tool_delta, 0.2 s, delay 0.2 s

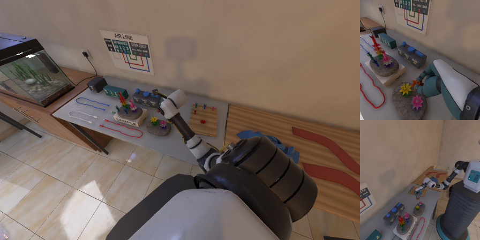R -122 528 516, -50 87 -2, -4 0 100, 2, tips 15 34 124, 16 57 126, 7 44 70, -10 41 63, -21 40 57. Base. Head -40 51. Camera 705, 0 78 63, 100 0 0

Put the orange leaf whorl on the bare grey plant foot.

R515503502502500497498t501505499i501495498m500500500r500500499l500500499 B500500500
